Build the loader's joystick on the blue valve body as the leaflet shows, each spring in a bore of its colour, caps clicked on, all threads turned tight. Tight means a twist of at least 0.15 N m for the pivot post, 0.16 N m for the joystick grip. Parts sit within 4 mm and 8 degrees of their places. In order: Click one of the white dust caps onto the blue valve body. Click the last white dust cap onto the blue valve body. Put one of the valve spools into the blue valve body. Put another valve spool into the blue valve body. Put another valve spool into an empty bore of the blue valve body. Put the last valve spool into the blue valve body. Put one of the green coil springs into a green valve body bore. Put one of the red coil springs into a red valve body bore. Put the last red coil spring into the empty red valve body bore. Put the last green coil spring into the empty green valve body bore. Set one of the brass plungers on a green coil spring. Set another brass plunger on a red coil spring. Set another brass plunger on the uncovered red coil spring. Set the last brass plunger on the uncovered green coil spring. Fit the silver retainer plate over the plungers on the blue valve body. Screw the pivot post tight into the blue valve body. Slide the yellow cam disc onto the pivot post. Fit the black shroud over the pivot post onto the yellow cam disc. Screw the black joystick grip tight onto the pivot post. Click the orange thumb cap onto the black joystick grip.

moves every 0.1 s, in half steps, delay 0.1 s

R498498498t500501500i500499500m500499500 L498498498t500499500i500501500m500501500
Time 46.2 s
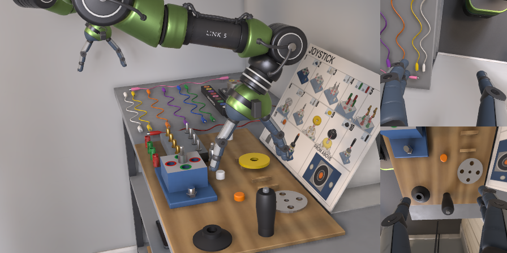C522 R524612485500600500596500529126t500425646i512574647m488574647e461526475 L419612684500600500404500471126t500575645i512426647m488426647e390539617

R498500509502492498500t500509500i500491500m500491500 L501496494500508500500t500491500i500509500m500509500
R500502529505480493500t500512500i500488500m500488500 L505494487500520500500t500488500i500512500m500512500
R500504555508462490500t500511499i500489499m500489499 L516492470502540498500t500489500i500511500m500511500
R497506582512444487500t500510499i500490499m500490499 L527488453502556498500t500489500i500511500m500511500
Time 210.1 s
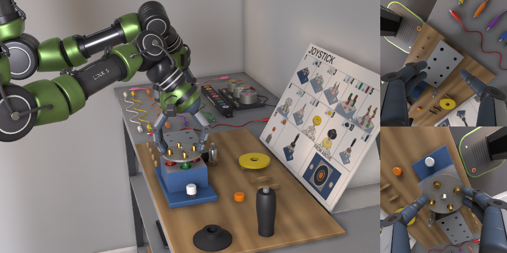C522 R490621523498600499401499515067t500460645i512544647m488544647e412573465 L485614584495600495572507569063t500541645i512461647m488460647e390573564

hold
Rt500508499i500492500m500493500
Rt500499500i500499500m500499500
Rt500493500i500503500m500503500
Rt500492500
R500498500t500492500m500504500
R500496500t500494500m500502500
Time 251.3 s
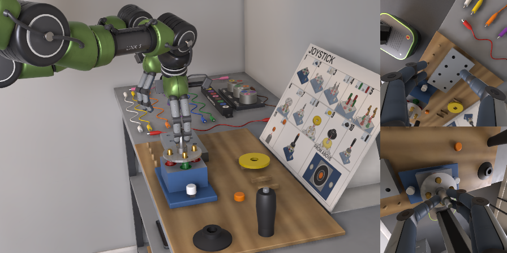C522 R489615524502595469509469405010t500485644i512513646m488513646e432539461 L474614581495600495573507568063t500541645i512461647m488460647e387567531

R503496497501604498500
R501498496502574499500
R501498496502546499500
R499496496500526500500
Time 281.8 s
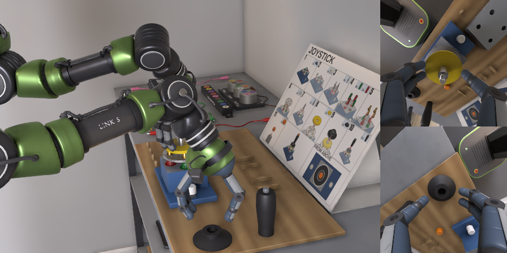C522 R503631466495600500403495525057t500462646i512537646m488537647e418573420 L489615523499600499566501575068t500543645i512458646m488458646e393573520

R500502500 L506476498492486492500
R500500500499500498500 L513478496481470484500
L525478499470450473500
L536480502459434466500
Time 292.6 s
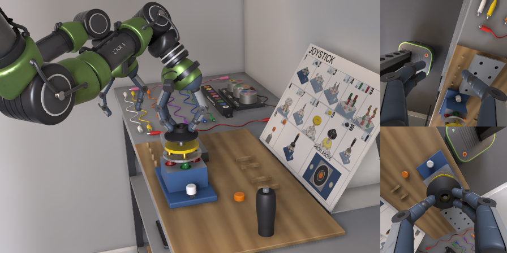C522 R490608523495600499403495525029t500477645i512524646m488524646e433562453 L449614575494600497592507540068t500543645i512458646m488458647e374573512

R499514496
R499514498
R499512498
R499512498
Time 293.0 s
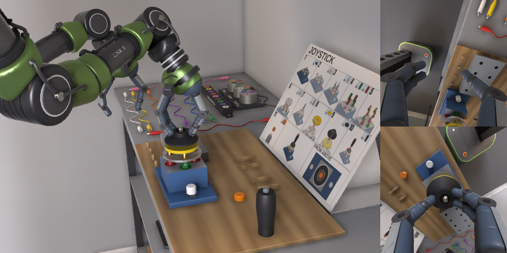C522 R490610523495600499403495525029t500477645i512524646m488524646e433562453 L449614575494600497592507540068t500543645i512458646m488458646e374573512

R498512499
R497510497
R497506497
hold
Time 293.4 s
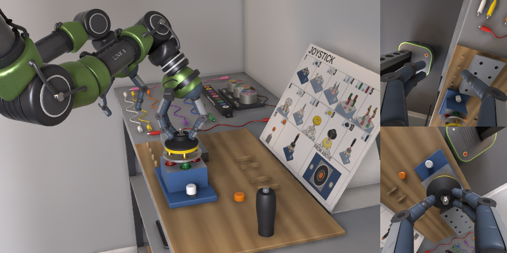C522 R490612523495600499403495525029t500477645i512524646m488524646e433562453 L449614575494600497592507540068t500543645i512458646m488458647e374573512

R499500498
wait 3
Rt500507498i500493498m500493498
Rt500502499i500498499m500498499
Rt500499500i500501500m500501500
Rt500498500i500502500m500502500
Rt500497500i500503500m500503500
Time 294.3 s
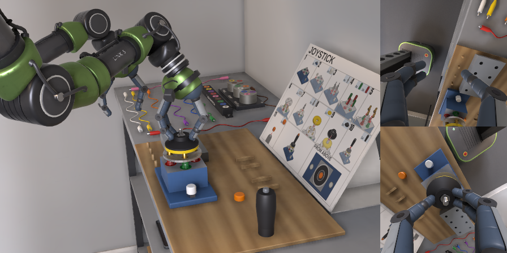C522 R490613523495600499403495525032t500476645i512525646m488525646e432562453 L449614575494600497592507540068t500543645i512458646m488458647e374573512

Rt500496500i500504500m500504500
R498494499t500488500i500512500m500512500
R498490499t500483500i500516500m500516500
R499482498
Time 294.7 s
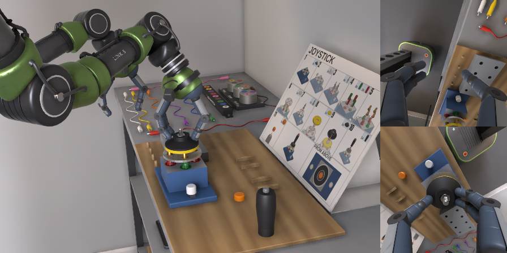C522 R490612523495600499403495525048t500467645i512533646m488533646e432562453 L449614575494600497592507540068t500543645i512458646m488458647e374573512

R499476496t500492500
R499464496i500503500m500503500
R500456494501500502500
R514458477501500504500t500499500
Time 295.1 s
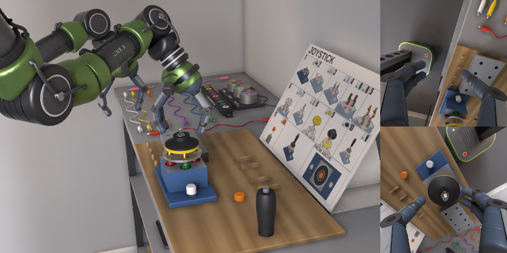C522 R490608523495600500403495525069t500456645i512542646m488542646e433562453 L449614575494600497592507540068t500543645i512458646m488458647e374573512

R531466456502500508500
R551480430503500510500
R567492411503500512500
R574502399503500512500
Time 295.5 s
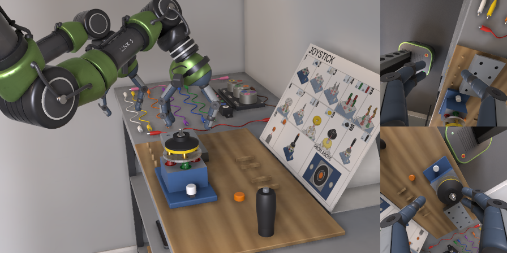C522 R496603516490600501404491525069t500456645i512543646m488543646e435563451 L449614576494600497592507540068t500543645i512458646m488458647e374573512

R577508396505500511500
R577512396505500511500
R577514396505500511500
R577516396503500512500
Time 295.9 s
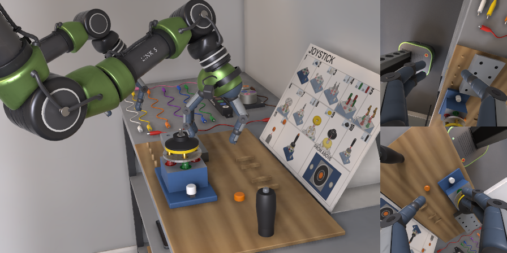C522 R509604499483599503405483525069t500456645i512543646m488543646e439564443 L449614575494600497592507540068t500543645i512458646m488458646e374573512

R575520396503500512500
R575520398503500512500
R573520403505500509500
R563516414505500509500
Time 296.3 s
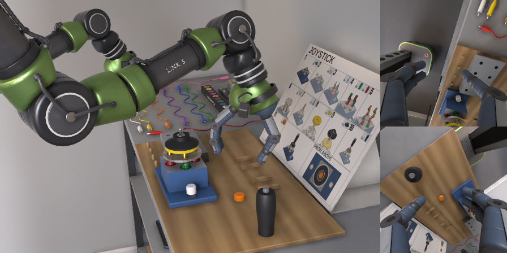C522 R521608482476597505406476524069t500456645i512543646m488543646e445564438 L449614575494600497592507540068t500543645i512458646m488458647e374573512

R551514428502500508500
R536510449502500506500
R522506467501500504500
R512502482
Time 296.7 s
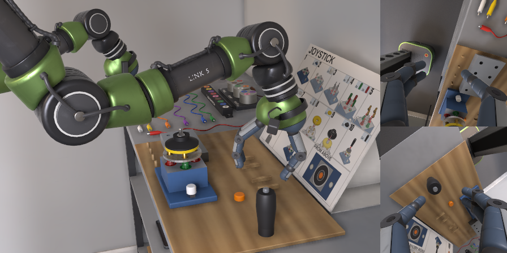C522 R530610471472596507407471524069t500456645i512543646m488543646e451562434 L449614575494600497592507540068t500543645i512458646m488458647e374573512

R506500492
hold
hold
hold
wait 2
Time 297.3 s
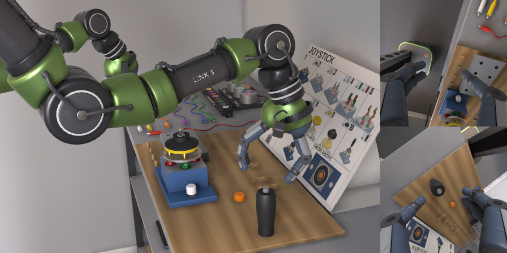C522 R531611469471596507408470524069t500456645i512543646m488543646e453561434 L449614575494600497592507540068t500543645i512458646m488458647e374573512

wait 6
R498512501t500505500i500495500m500495500
R496526501501500502500
R496544501t500505500i500495500m500495500
R498554501t500505500i500495500m500495500
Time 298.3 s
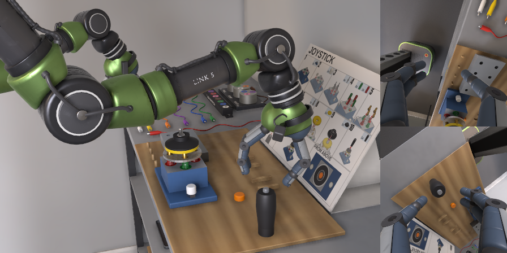C522 R531613470471595507408470524062t500460645i512539646m488539646e453561434 L449614575494600497592507540068t500543645i512458646m488458647e374573512

R498562501t500505500i500495500m500495500
R498564499t500505500i500495500m500495500
R498558499t500505500i500495500m500495500
R498548499t500505500i500495500m500495500
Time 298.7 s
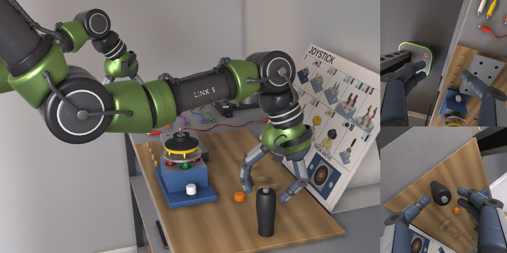C522 R531624470470595507408469524051t500466645i512533646m488533646e453561434 L449614575494600497592507540068t500543645i512458646m488458646e374573512

R498534499t500505500i500495500m500495500
R498522499t500505500i500495500m500495500
R499512498t500505500i500495500m500495500
Rt500505500i500495500m500495500
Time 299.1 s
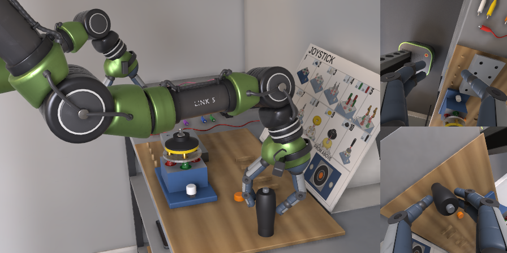C522 R531630470470595507408469524039t500471645i512528646m488528646e453561434 L449614575494600497592507540068t500543645i512458646m488458647e374573512

Rt500499500i500495500m500495500
Rt500502500i500498500m500498500
Rt500508498i500495499m500495499
Rt500514496i500493498m500493498
Ri500491497m500491497
R498498499t500513496i500489497m500489497
R498490499
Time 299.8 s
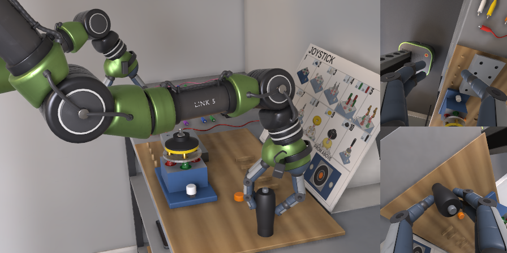C522 R531630470470595507408469524033t500475645i512525646m488525646e453561434 L449614575494600497592507540068t500543645i512458646m488458647e374573512

R498484499
R498472501
R497466503
R495456518
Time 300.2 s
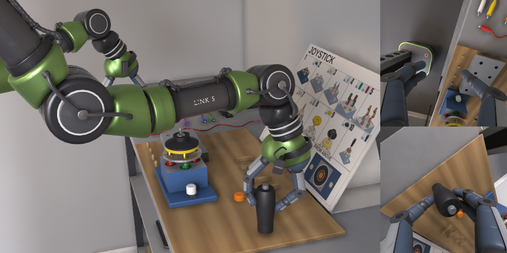C522 R531627470470595507408470524033t500475645i512525646m488525646e453561434 L449614575494600497592507540068t500543645i512458646m488458647e374573512

R490452538
R483448567
R476448592
R473448611
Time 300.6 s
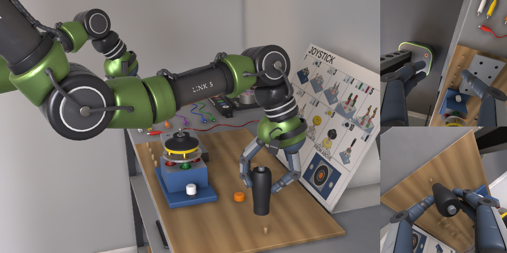C522 R529620477471595507408470524033t500475645i512525646m488525646e453561436 L449614575494600497592507540068t500543645i512458646m488458647e374573512

R471452620
R470454625
R468458623
R470460623
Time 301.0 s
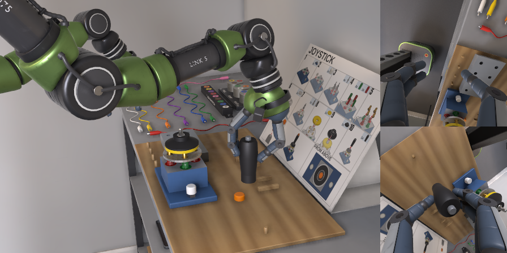C522 R525612497470595507408470524033t500475645i512525646m488525646e454557445 L449614575494600497592507540068t500543645i512458646m488458647e374573512

R470460623
R470462623
R471464618
R473470605
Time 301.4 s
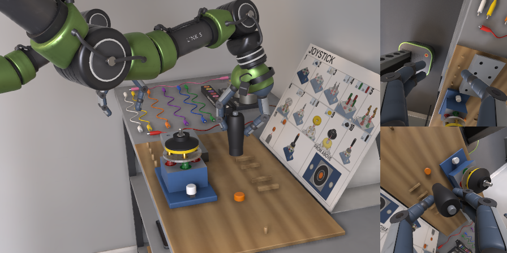C522 R520606518470595507408469524033t500475645i512525646m488525646e457549457 L449614575494600497592507540068t500543645i512458646m488458647e374573512

R478474585
R484480561
R488486539
R493490521
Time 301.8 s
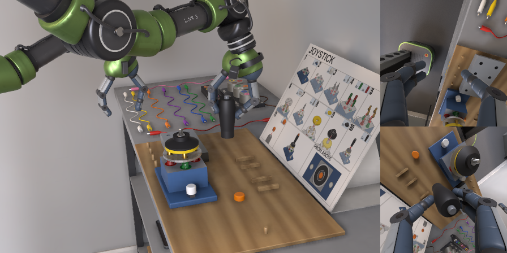C522 R517603532470595507408470524033t500475645i512525646m488525646e459540467 L449614576494600497592507540068t500543645i512458646m488458647e374573512

hold
R498496501
hold
hold
R497492497 L498494499
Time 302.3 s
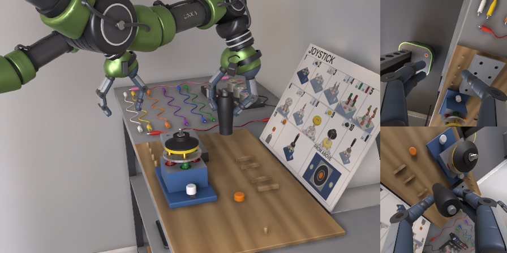C522 R516602534470595507408469524033t500475645i512525646m488525646e459538470 L449614575494600497592507540068t500543645i512458646m488458647e374573512

R499480496e500482500 L498480499e501482502
R499462496e502464499 L498462499e501466502
R499444496e502448501 L499444496e503452503
R497434497e502446501 L499436496e503448503
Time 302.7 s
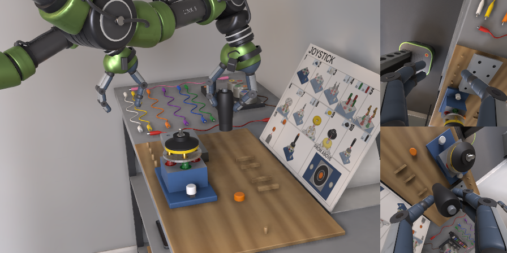C522 R516598534470595507408470524033t500475645i512525646m488525646e459536469 L449610576494600497592507540068t500543645i512458646m488458647e374571512

R497438497e501444502 L499440496e503448503
R497446497e502444501 L498446499e502448501
R499460496e502446501 L498462499e500450500
R499476498e502462501 Le500466500
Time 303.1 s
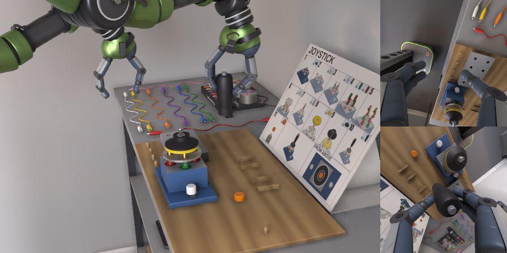C522 R516589534470595507408470524033t500475645i512525646m488525646e459527469 L449601575494600497592507540068t500543645i512458646m488458647e374562512

hold
L499496496
hold
hold
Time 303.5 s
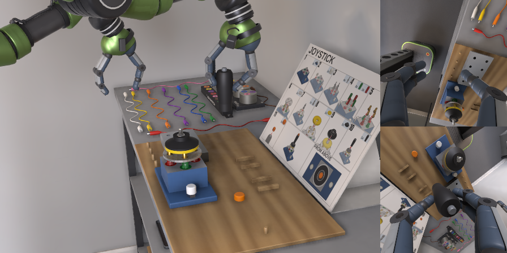C522 R516587534470595507408469524033t500475645i512525646m488525646e459523469 L449599575494600497592507540068t500543645i512458646m488458647e374558512

hold
hold
B493500500
B479499500
B463498500
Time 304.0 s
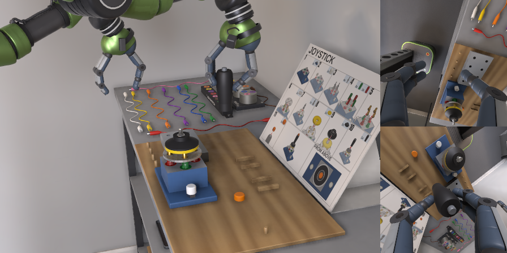C522 R516587534470595507408469524033t500475645i512525646m488525646e458523469 L449599575494600497592507540068t500543645i512458646m488458647e373558512

B453498500
R481488491 B450499501
B455499501
B467499500
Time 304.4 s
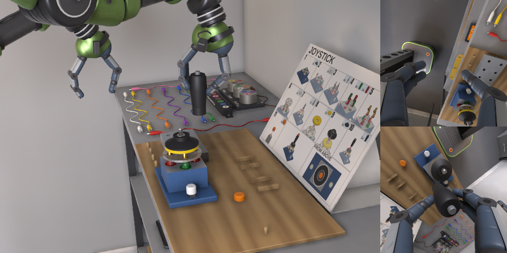C522 R498587529471595507408470524033t500475645i512525646m488525646e440524464 L430599570494600497592507540068t500543645i512458646m488458647e355558506

B484499500
hold
hold
hold
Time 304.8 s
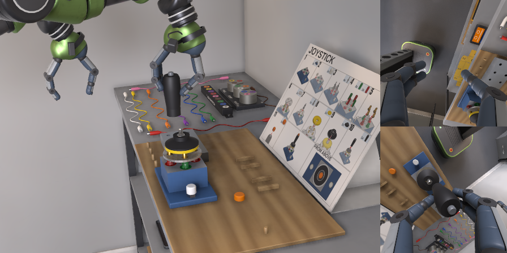C522 R487586527471595507408470524033t500475645i512525646m488525646e432522462 L421598568494600497591506540068t500543645i512458646m488458647e347558505

hold
hold
hold
hold
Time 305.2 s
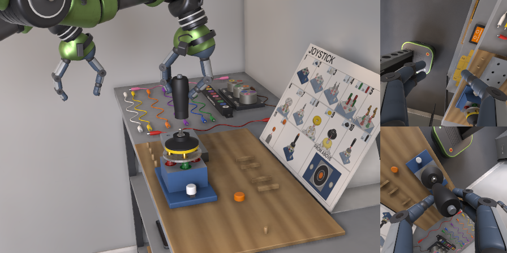C522 R490587527470595507408469524033t500475645i512525646m488525646e432523462 L423599568494600497592507540068t500543645i512458646m488458646e347558504

hold
hold
hold
hold
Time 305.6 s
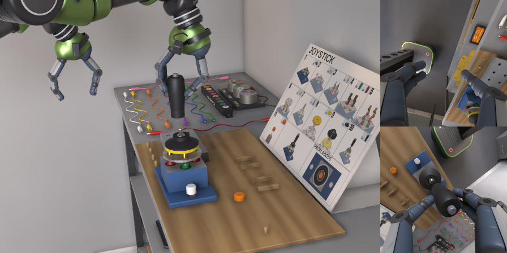C522 R489587527470595507408470524033t500475645i512525646m488525646e432523462 L422599568494600497591507540068t500543645i512458646m488458647e347558505

hold
R497504497
R501512498501500498500 L497498497
R504518499
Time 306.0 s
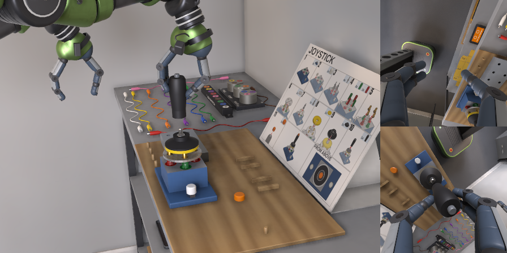C522 R489587527470595507408469524033t500475645i512525646m488525646e432523462 L422599568494600497592507540068t500543645i512458646m488458647e347558504

R504514499
R504508499
hold
R497500497
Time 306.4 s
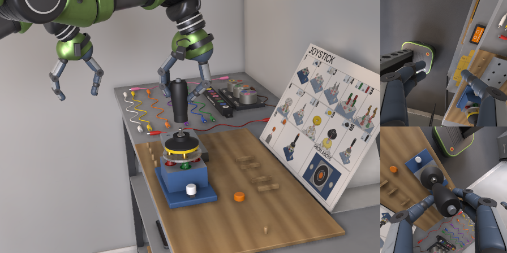C522 R490590527471595508408470524033t500475645i512525646m488525646e433522463 L423599568494600497591507540068t500543645i512458646m488458647e347558505

hold
hold
hold
hold
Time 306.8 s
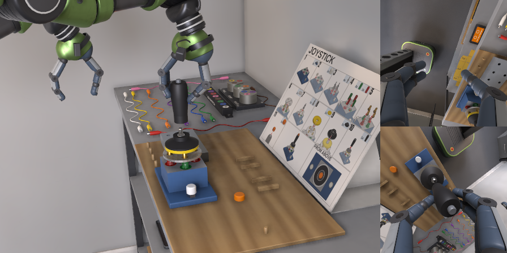C522 R490590527471595508408470524033t500475645i512525646m488525646e433522463 L422599568494600497591507540068t500543645i512458646m488458647e347558505

hold
hold
hold
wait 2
R499496496
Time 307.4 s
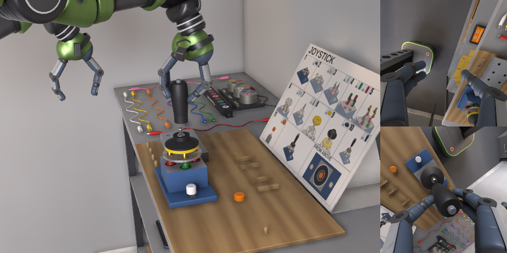C522 R490590527471595508408470524033t500475645i512525646m488525646e433522463 L423599568494600497591507540068t500543645i512458646m488458647e347558505

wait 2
R498498492
R497498488
R494500485
R493500483
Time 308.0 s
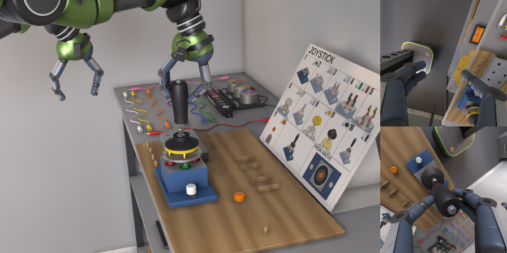C522 R490590527471595508407470523033t500475645i512525646m488525646e433523462 L423599568494600497591507540068t500543645i512458646m488458647e347558505

R495500483
R495500481
R495500483499500498500
R496500485
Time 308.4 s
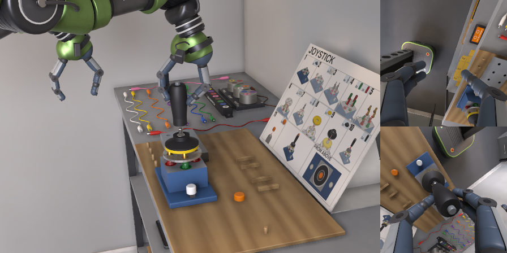C522 R490591524471595508408470524033t500475645i512525646m488525646e432526460 L423599568494600497591507540068t500543645i512458646m488458647e347558505

R496502487
R497504488
R498506492
R497508497
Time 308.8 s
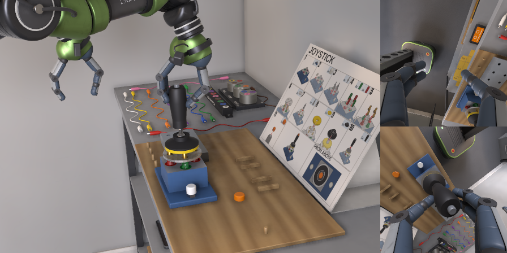C522 R489592522472596507407471524033t500475645i512525646m488525646e430528458 L423599568494600497591507540068t500543645i512458646m488458647e347558505

R498510499
R498510499
R499512496t500512497i500489497m500489497
R497514497
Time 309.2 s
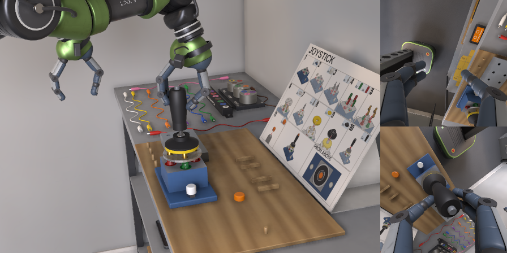C522 R489593522472596507407471524032t500475645i512525646m488525646e431528458 L423599568494600497591507540068t500543645i512458646m488458647e347558505

R499498498
R497496497
hold
hold
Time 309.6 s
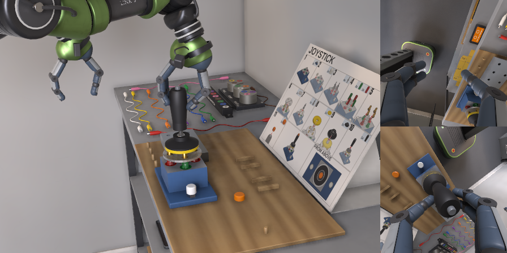C522 R490593522472596507407471524032t500475645i512525646m488524646e431527459 L423599568494600497591507540068t500543645i512458646m488458646e348558505

hold
hold
R497496497
R497494497
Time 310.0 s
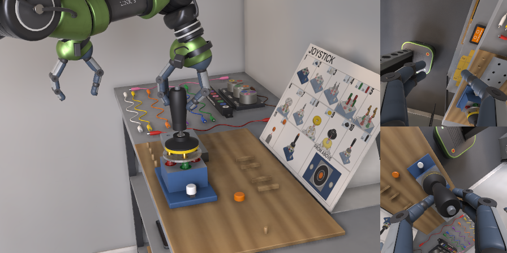C522 R489593522472596507407471524032t500475645i512525646m488524646e430528458 L423599568494600497591507540068t500543645i512458646m488458647e347558505

R499492498
R500494500501500498500
hold
R498496499
